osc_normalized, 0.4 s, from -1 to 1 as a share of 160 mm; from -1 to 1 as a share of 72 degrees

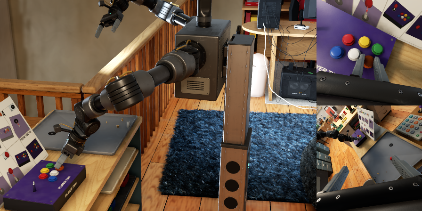R 569 -179 1299, 8 82 -57, 87 -33 -36, 110. L 502 513 940, 55 15 -82, 26 -97 0, 23. Camera -294 1952 1784, 25 -90 -36, -96 -27 0

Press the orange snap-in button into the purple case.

[0.000, 0.000, 0.000, 0.000, 0.000, 0.000, -1.00, -0.005, 0.000, -0.071, 0.000, 0.000, 0.000, 1.00]
